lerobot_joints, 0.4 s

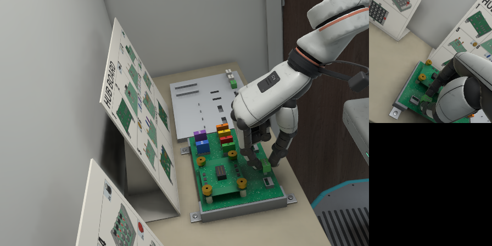R joints -40 -13 129 -47 42 47, 461 258 65, 2 0 -100, 99 11 2, 1, tips 22 51 176, 22 82 178, 10 64 89, -14 60 79, -31 60 73. Torso joints 393. Camera 528 809 561, 11 -82 -57, -99 -2 -17
{"j1.pos": -39.9, "j2.pos": -12.6, "j3.pos": 129.2, "j4.pos": -46.9, "j5.pos": 41.5, "j6.pos": 47.5, "grip.pos": 1, "thumb_x.pos": 21.5, "thumb_y.pos": 50.5, "thumb_z.pos": 176.4, "index_x.pos": 22.5, "index_y.pos": 82.1, "index_z.pos": 178.0, "middle_x.pos": 9.7, "middle_y.pos": 63.6, "middle_z.pos": 89.4, "ring_x.pos": -14.1, "ring_y.pos": 60.3, "ring_z.pos": 79.4, "little_x.pos": -31.0, "little_y.pos": 59.5, "little_z.pos": 72.5, "t1.pos": 392.6}

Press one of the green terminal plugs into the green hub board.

{"j1.pos": -41.8, "j2.pos": -10.5, "j3.pos": 128.3, "j4.pos": -48.2, "j5.pos": 41.1, "j6.pos": 50.9, "grip.pos": 0, "thumb_x.pos": 22.9, "thumb_y.pos": 64.8, "thumb_z.pos": 171.9, "index_x.pos": 24.6, "index_y.pos": 69.0, "index_z.pos": 173.6, "middle_x.pos": 9.6, "middle_y.pos": 63.1, "middle_z.pos": 89.5, "ring_x.pos": -14.6, "ring_y.pos": 60.0, "ring_z.pos": 79.2, "little_x.pos": -30.3, "little_y.pos": 59.2, "little_z.pos": 72.9, "t1.pos": 392.6}
